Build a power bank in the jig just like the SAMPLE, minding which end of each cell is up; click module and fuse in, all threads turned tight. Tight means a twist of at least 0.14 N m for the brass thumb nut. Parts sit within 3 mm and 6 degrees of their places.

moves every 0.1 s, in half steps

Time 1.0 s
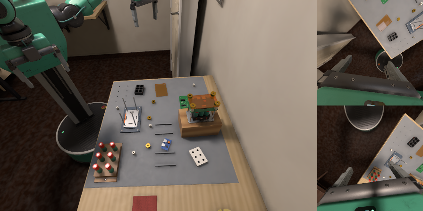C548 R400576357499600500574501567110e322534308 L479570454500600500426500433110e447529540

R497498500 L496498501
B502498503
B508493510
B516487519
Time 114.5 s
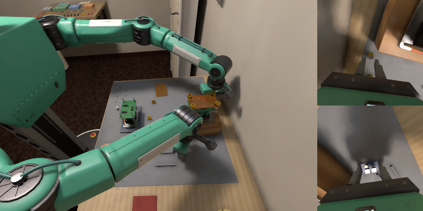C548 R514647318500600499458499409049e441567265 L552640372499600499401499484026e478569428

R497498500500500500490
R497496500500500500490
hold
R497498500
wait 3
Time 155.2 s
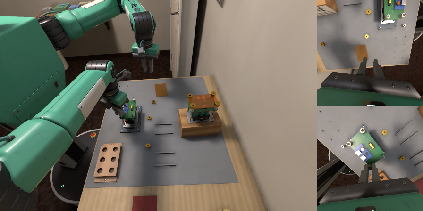C548 R450623349500600500587500450010e438550259 L480607403500600500403500526020e449554491

R497508497
R497510497
R499510498
R497508500
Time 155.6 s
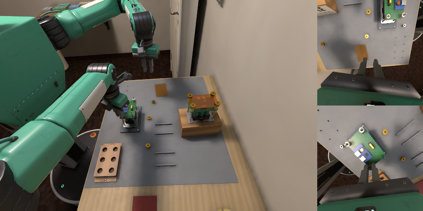C548 R450625349500600500587500451010e438552259 L480607403500600500403500526020e449554491

hold
hold
hold
R499498498500500500510 L511488507500494500540
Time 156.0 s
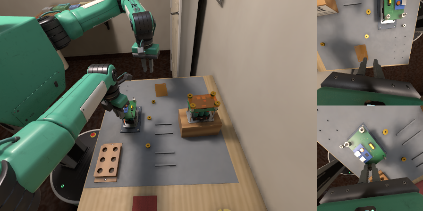C548 R450626349500600500587500451010e438552259 L480607403500600500403500526020e449554491

R499494498 L526486513500488500540
R497478500 L540520521500482500540
R496458501 L548564528500476500537e502518499
R492450512500512500500 L541590526503474500500
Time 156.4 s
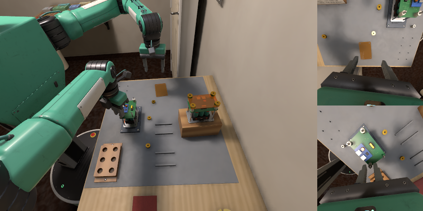C548 R450621349500600500587500451020e438549259 L489612407499600500401499512080e449556492

R483452527500524500500 L529598517503474500500
R475472546500532500500 L516600510500474500500
R470494558500536500504 L507594505500476500500
R465510562501538502500 L501570502502486499500
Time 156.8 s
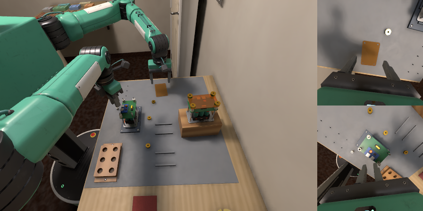C548 R445615359500600500573500432021e440545268 L494634410498600500400498493080e450563490

R467520558501538502500 L499542498500494497500e508508491
R469530554501538502500 L496518498e503504495
R472538551500538500500 Le502500499
R475548546500538500500e514522555 L497498500500500500500
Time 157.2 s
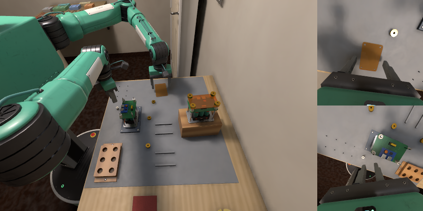C548 R439622371499600499551500414024e444548281 L494640410499600500400499490080e451565490

R479554538503538500500e511526545
R486558524503536500500
R490558513500532500500
R492548506500522500500
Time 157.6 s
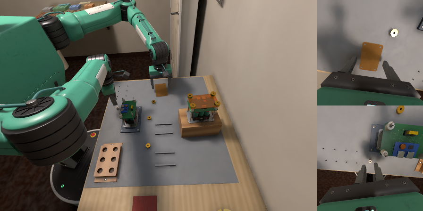C548 R436635377499600500525500403024e447554289 L494640410499600500401499490080e451564490

R496534501502510499500
R499516498
R499502498
hold
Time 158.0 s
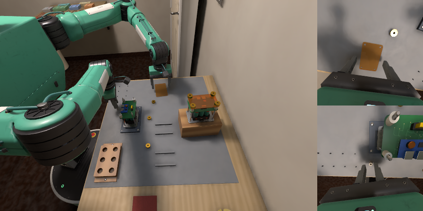C548 R436640378499600500521501402024e447557290 L494640410499600500400499490080e451564490

hold
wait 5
R497516497498500501500
R499530496
R499528496
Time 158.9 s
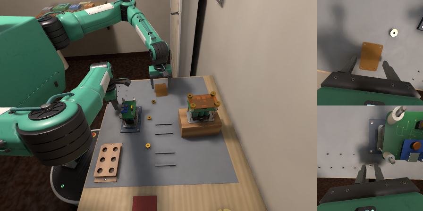C548 R436643377499600500521500402024e447559290 L494640410499600500401499490080e451564490

R499518496
R499508498
hold
hold
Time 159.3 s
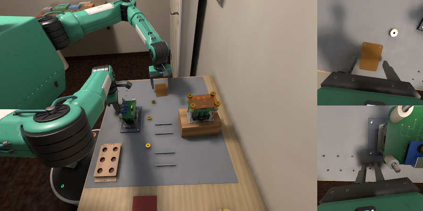C548 R436646377499600500521500402024e447560290 L494640410499600500400499490080e451564490

R497500497499500498475
hold
R497498500500500500500
hold
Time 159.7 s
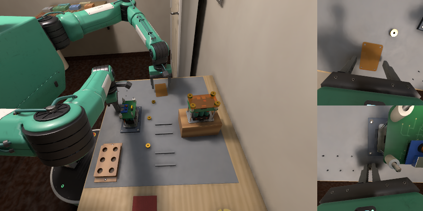C548 R436646377499600499521499402010e447560290 L494640410499600500400499490080e451564490

hold
hold
R499478498
R499454498
R501426494
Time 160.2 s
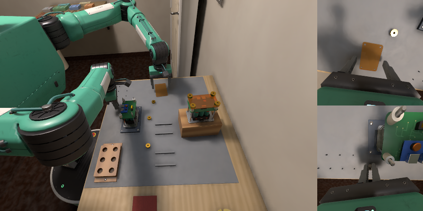C548 R436641377499600499521500402010e447558290 L494640410499600500400499490080e451564490

R505408491500498500500
R519404476
R532412461500496500500
R545428445
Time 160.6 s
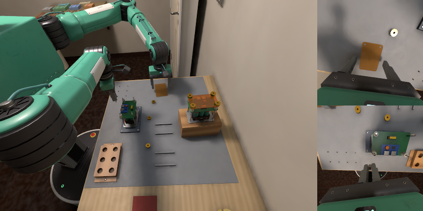C548 R441621372499600500523500403010e445547282 L494640410499600500400499490080e451564490

R556442436500498500500
R563456431500496500500
R564472427
R561494430499498498500
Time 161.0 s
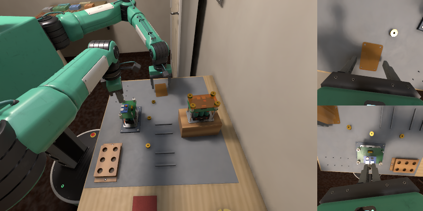C548 R454612358499600500525500403010e440543267 L494640410499600500401499490080e451564490

R554512440499498498500e487508462
R534524462
R511526486500498500500
R500516497
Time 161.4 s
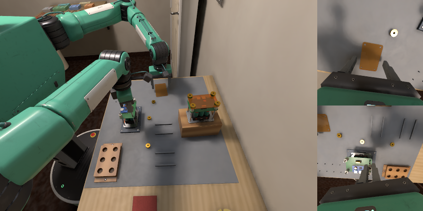C548 R463616349499600500527500404010e438546261 L494640410499600500401499490080e451564490

hold
hold
R496498498
hold
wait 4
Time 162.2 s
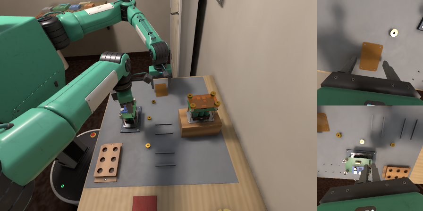C548 R462617349499600500527500404010e438546261 L494640410499600500400499490080e451564490

R497502500
R498506501
R500510500
R499510498
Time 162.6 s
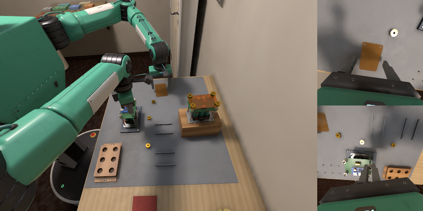C548 R463619349499600500527500404010e439547261 L494640410499600500400499490080e451564490

R496508498
R497508500
R497510500
R497510500
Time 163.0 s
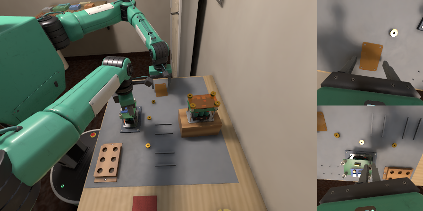C548 R463621350499600500527500404010e439548262 L494640410499600500400499490080e451564490

R497508500
R499508498
R497508497
R496508498
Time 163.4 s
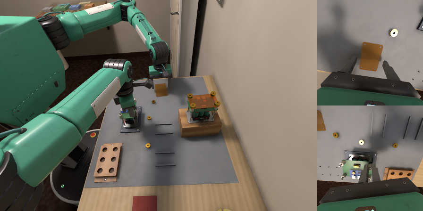C548 R463623350499600500527500404010e439550262 L494640410499600500400499490080e451564490

R497508500
R497510500
R499510498
R499508498
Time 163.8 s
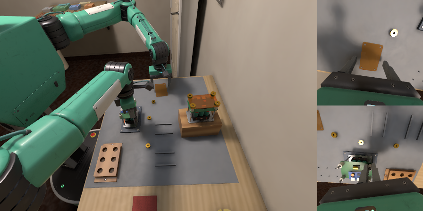C548 R463625350499600500527500404010e439551262 L494640410499600500400499490080e451564490

R497504500
hold
hold
hold
R497498497500500500510 L497514500502502499500
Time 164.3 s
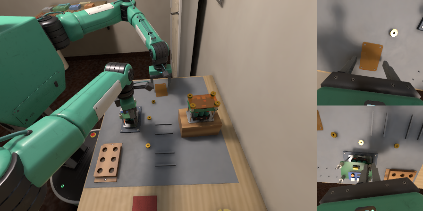C548 R463626350499600500527500404010e439551262 L494640410499600500400499490080e451564490

R497496497500500500509 L497528500500504497500
R499482498 L496526498
R497468500 L497516500
R497464500 L499508498
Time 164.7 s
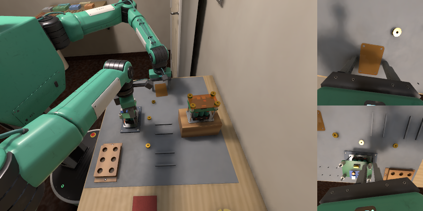C548 R463622350499600500527500404019e439550262 L494646410500600500400500492080e451566489

R497470497
R499482498
hold
hold
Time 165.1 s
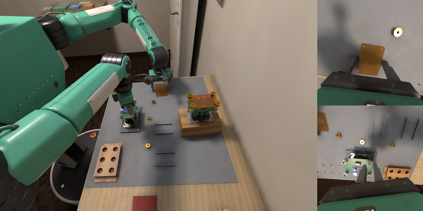C548 R463618350499600500527500404019e439548262 L494646410500600500400500492080e451566489

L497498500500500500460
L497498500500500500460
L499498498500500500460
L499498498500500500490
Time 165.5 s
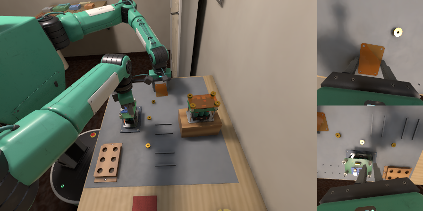C548 R463619350499600500527500404019e439548262 L494646410500600500400500492065e451566489

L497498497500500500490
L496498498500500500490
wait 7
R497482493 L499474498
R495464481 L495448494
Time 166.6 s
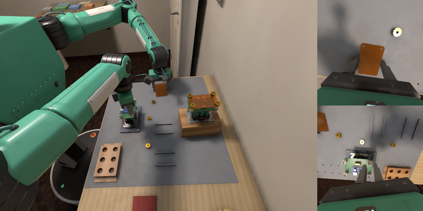C548 R463617349499600500527500404019e438547261 L494644410500600500400500492065e451566490

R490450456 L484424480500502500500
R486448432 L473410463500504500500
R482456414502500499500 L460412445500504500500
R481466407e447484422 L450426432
